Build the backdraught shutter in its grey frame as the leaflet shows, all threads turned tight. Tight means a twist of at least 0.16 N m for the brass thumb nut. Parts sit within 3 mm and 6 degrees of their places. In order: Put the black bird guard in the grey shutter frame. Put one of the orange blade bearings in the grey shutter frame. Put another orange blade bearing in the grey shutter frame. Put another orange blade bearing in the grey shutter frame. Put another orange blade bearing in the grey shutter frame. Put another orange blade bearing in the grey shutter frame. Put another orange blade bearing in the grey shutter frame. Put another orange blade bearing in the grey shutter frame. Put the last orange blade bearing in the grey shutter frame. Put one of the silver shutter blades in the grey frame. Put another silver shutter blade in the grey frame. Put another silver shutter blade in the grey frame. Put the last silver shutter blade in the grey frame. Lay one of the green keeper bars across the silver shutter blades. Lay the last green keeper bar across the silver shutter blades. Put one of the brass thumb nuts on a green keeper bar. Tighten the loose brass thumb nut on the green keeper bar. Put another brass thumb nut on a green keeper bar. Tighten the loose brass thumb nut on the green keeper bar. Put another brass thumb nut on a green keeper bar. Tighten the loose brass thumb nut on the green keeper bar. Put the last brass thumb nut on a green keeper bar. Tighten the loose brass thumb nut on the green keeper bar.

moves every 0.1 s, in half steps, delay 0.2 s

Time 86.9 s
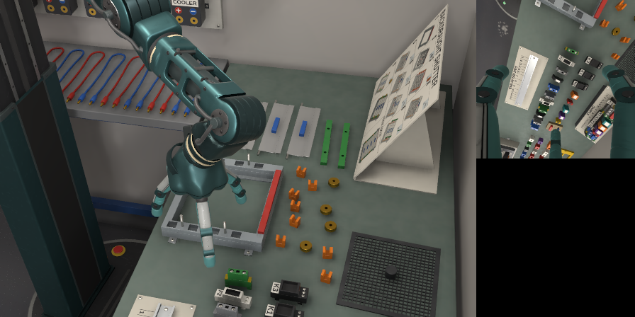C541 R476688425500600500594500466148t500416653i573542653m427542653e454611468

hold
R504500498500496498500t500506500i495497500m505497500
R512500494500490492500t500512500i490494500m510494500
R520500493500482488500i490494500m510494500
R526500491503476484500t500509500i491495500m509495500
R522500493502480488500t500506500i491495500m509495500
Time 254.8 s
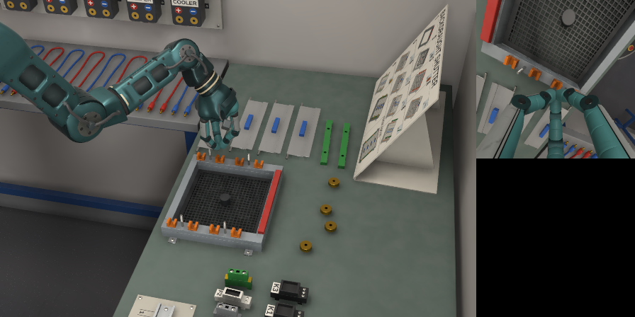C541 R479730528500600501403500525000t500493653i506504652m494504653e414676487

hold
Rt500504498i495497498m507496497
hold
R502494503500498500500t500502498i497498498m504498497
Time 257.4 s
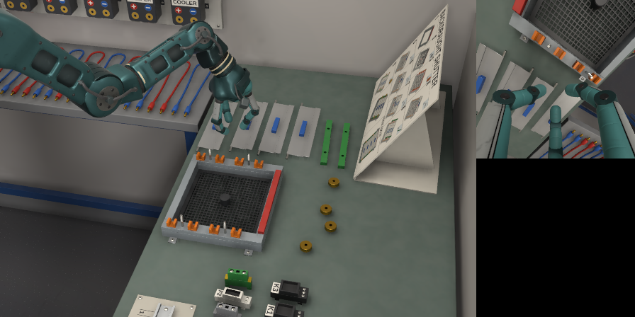C541 R485726542500600501401500515034t500475652i522513653m478513652e422669498

B508500558
B506500544
B504500527
B505500505
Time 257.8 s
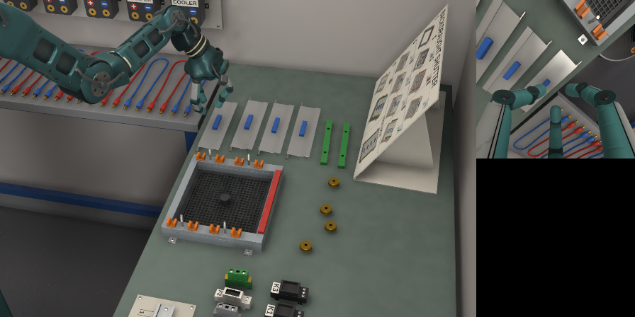C541 R469727564500600500400500497034t500475652i522513653m478513652e414669508

R503500497 B515500486
B529499472
R510506503 B543499466
R511508507 B552499460
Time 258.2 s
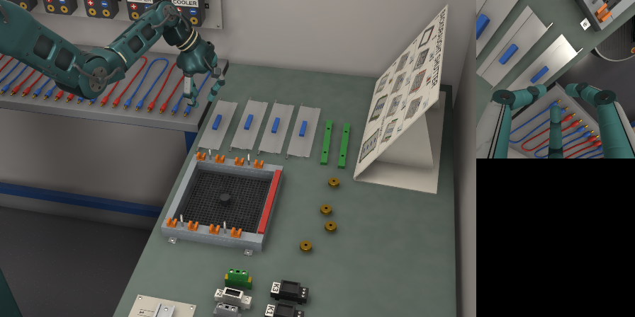C541 R469726567501600500400501495034t500475652i522513653m478513652e415669511

B557499454
B557499451
B553499453
B544499459
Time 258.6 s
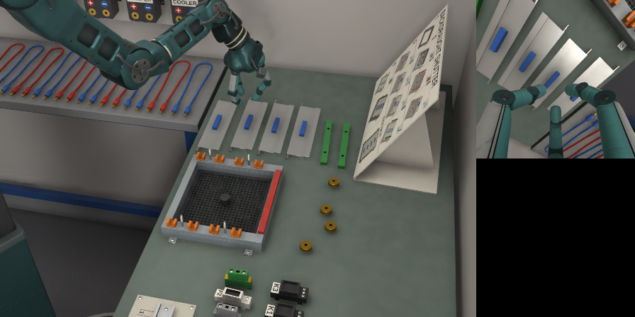C541 R500727569500600500400500509034t500475652i522513653m478513652e438669520

B532500470
B518501484
R493496500
hold
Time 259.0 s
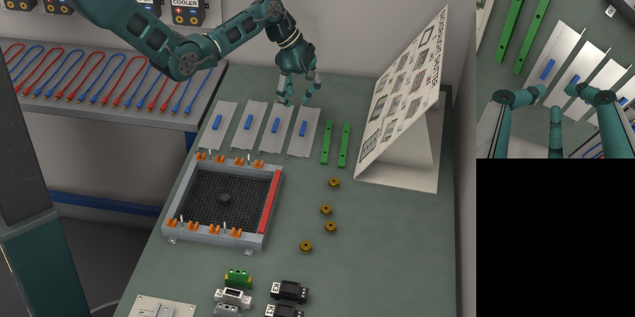C541 R528727566500600500402499521034t500475652i522513653m478513652e460669526

R492494498
hold
hold
hold
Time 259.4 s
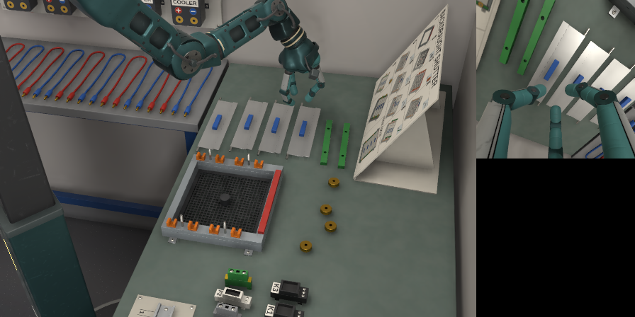C541 R528726566500600500402500522034t500475652i522513653m478513652e461669526

hold
hold
hold
R501518494 B500500500
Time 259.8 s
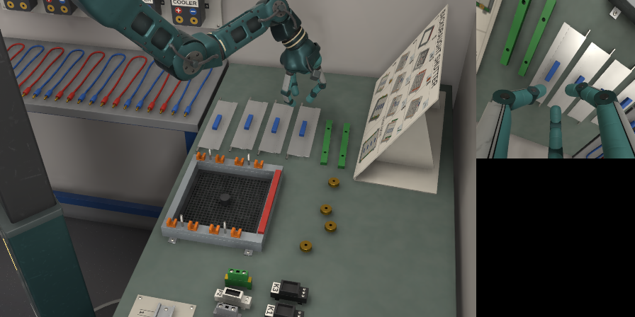C541 R529727566500600500402500522034t500475652i522513653m478513652e461669526

R506540491500502500500
R509560489500504500500
R509570489
R504568492500502500500
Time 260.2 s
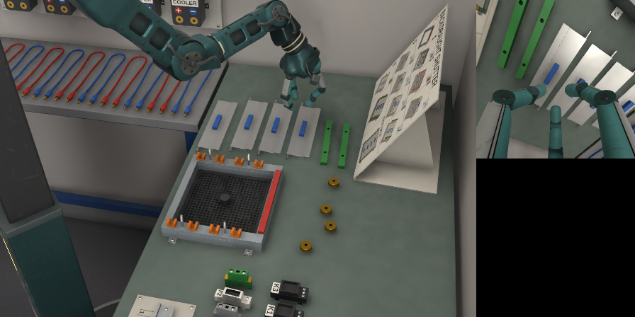C541 R529731565500600500403500523034t500475652i522513653m478513652e462669526

R501556497
R500540500
R500528500
R500514500
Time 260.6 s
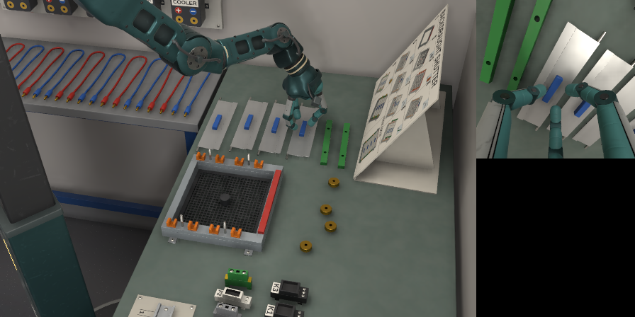C541 R530745563500600500403500524034t500475652i522513653m478513652e465666527

R500506500
hold
hold
Rt500502500i498499500m502499500
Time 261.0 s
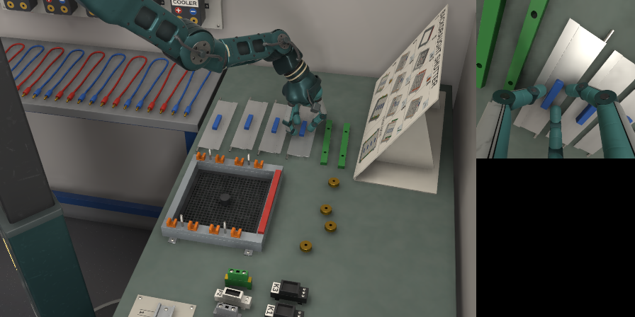C541 R530748563500600500403500524034t500475652i522513652m478512652e466664529

Rt500508500i493496500m506496500
Rt500511500i490495500m509495500
Rt500501500i499499500m501499500
Rt500503498i497498498m504498498
Rt500505496i495497496m506497496
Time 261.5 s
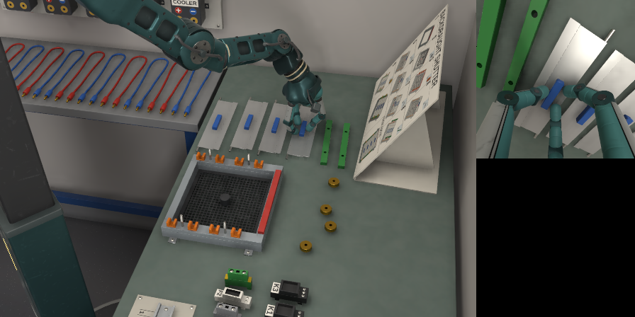C541 R530748563500600500403500524023t500480653i517510652m483510652e466664529

R497500499
R497484499t500506498i494497498m506496498
R497464499m505497498
R499440498t500506498i496498499
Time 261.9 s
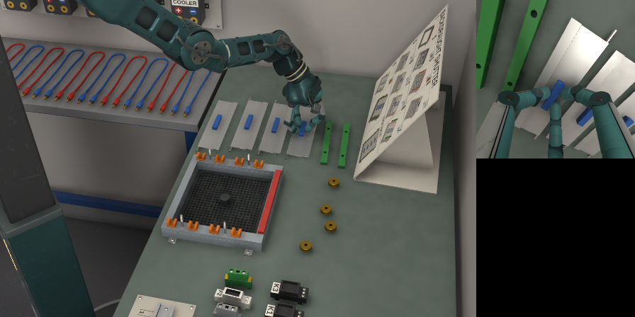C541 R530749563500600500403500524016t500482651i514508650m487508650e466665529

R497422495t500508497
R489420476500498500500
R478430454499496498500
R469458431499494498500
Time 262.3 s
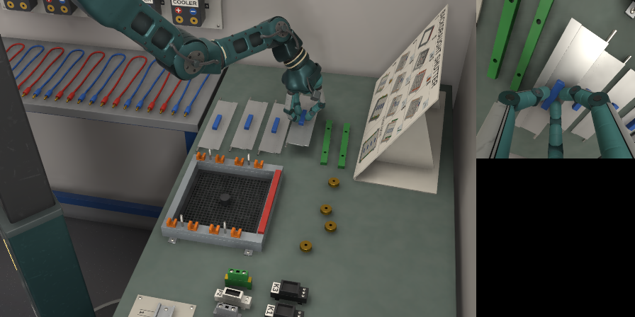C541 R530737563500600500403500524015t500481652i512507650m488507650e462669525

R461486415501492497500
R458498407501492497500
R456500409499494498500
R457500410498496497500
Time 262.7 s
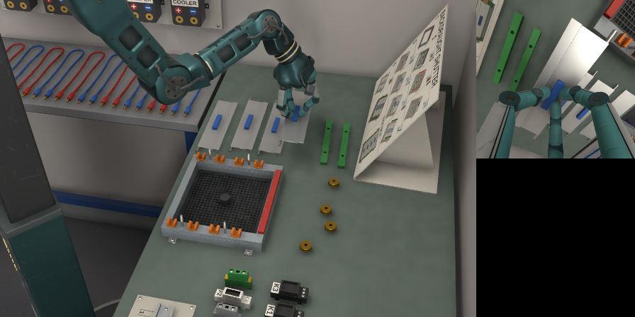C541 R523727549502600500402502520014t500482652i512507650m488507650e452678514

R457500410i497497499m503497499
R457500410499500498500i497497499m503497499
R459500409499500496500i497497498m503497498
R458500407499502496500i497497498m504497498
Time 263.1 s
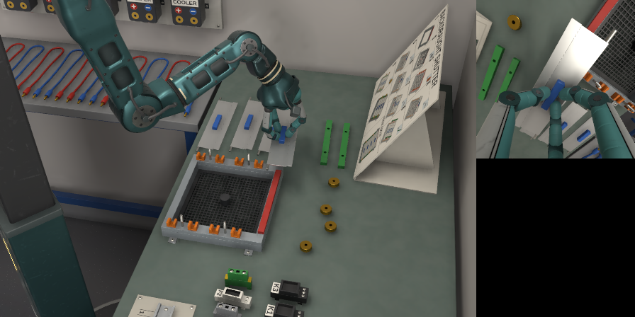C541 R514727529504600500402504517015t500482652i512507650m488507650e437684501

R457500410499504498500i497497498m503497498
R460500414499506498500i497497498m503497498
R462500420498508497500i497497498m503497498
R470500438498508497500i497496498m503497498
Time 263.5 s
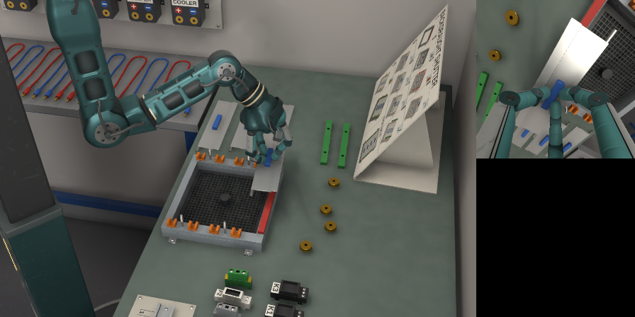C541 R505727509507600500402507518014t500482652i512507650m488507650e422686493

R480500458i497496498m503496498
R491500480498502501500i497496498m503496498
Ri497496498m503496498
Ri498496498m503496498
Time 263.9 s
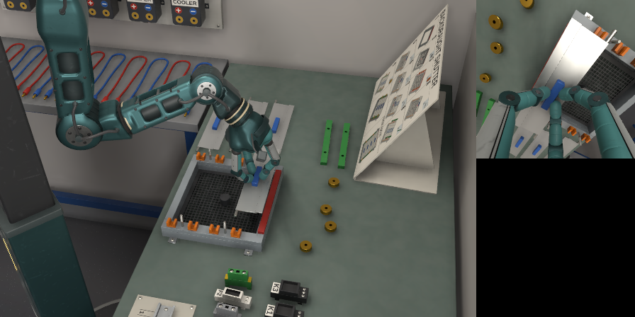C541 R498727495509600499403509523014t500482652i512507650m488507650e412685492

Ri498496498m502496498
R500502500i498496498m502496498
R501518497501502497500i498496498m502496498
R502536496i498496498m502496498
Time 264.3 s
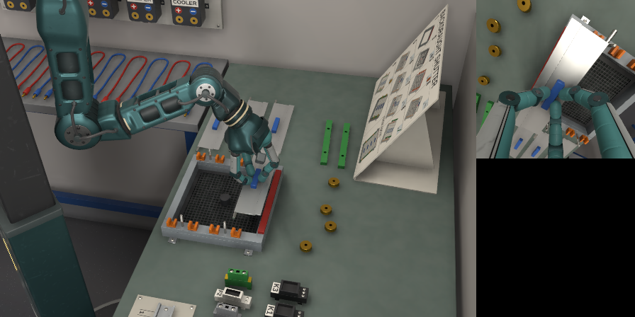C541 R498727494508600498403508523014t500482652i512507650m488507650e412685492

R503542498501500497500i498496499m502496499
R503536501i498496499m502496499
R500522500i498496499m502496499
Rt500508496i498496498m502496498
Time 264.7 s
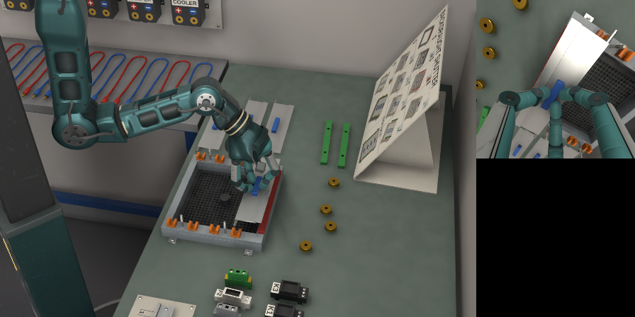C541 R499734494509600499403509524014t500482652i512507650m488507650e411685492

Ri498496498m502496498
Ri498496498m502496498
Ri498496498m502496498
Rt500508497i498496499m502496499
Ri498496499m502496499
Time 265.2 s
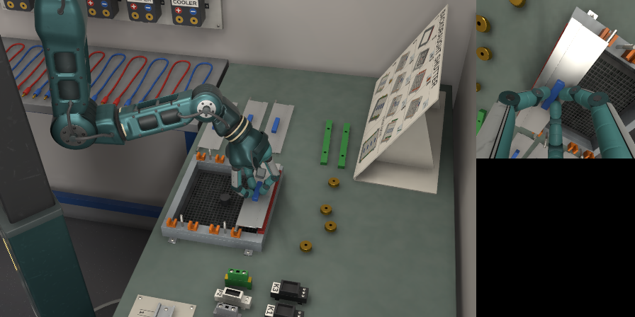C541 R499736494510600499403510524014t500482652i512507650m488507650e410685491

Ri498496499m502496499
Rt500509496i498495498m502496498
Ri498495498m502496498
Ri498495498m502496498
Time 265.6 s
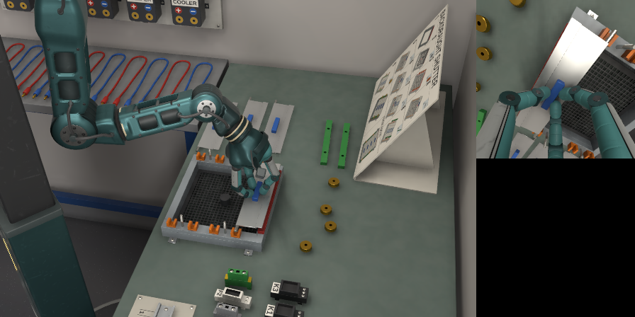C541 R499736494510600499403510524015t500482652i512507650m488507651e410685491

Rt500508496i498495498m502496498
R499502503501500502500i498495498m502496498
R499508503502500503500i498495498m502496498
R500512500i499495499m501496499
Ri499495499m501496499
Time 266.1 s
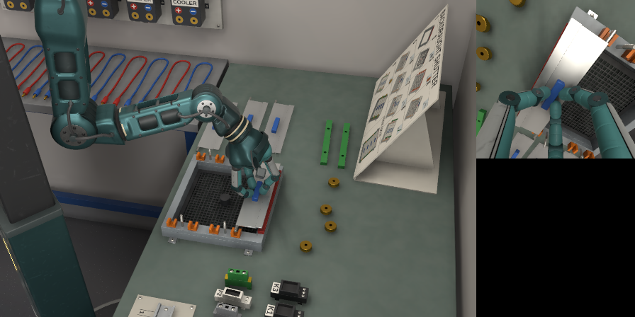C541 R499737494509600499403509524014t500482652i512507650m488507650e410685491

R499502498i499495499m501496499
R499500498i498495498m501495499
R500502500i498495498m501495499
Ri498495498m501495499
